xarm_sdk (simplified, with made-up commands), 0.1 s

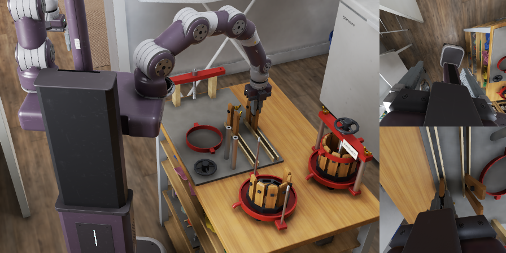R 355 -546 125, 1 -1 -100, -43 90 -1, 11. L 347 225 386, 0 0 -100, 0 -100 0, 94. Base. Camera -1302 -405 1408, 77 6 -64, 8 -100 1
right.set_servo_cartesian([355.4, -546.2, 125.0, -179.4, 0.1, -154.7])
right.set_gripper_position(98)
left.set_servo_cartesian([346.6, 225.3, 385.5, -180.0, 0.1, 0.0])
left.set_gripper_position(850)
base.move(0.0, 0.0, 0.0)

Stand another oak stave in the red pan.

right.set_servo_cartesian([355.0, -546.6, 128.6, -179.3, 0.0, -154.7])
right.set_gripper_position(0)
left.set_servo_cartesian([346.7, 225.0, 385.5, -180.0, 0.1, 0.0])
